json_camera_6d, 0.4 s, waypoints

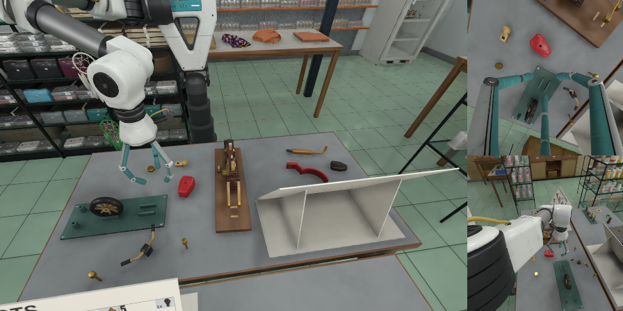R -226 57 603, -1 72 70, 11 69 -71, 58, tips 0 -36 200, 30 17 200, -31 17 200. Base. Camera 1411, 0 -72 -69
{"arm": {"position": [-0.226, 0.057, 0.603], "rotation": [0.994, -0.070, 0.086, 0.110, 0.694, -0.711], "gripper": 0.058, "thumb": [0.000, -0.036, 0.200], "index": [0.030, 0.017, 0.200], "middle": [-0.031, 0.017, 0.200]}, "base": [0.000, 0.000, 0.000]}

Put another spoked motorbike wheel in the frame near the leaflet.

{"arm": {"position": [-0.224, 0.054, 0.603], "rotation": [0.994, -0.068, 0.088, 0.111, 0.693, -0.713], "gripper": 0.058, "thumb": [0.000, -0.036, 0.200], "index": [0.030, 0.017, 0.200], "middle": [-0.031, 0.017, 0.200]}, "base": [0.023, -0.009, 0.001]}
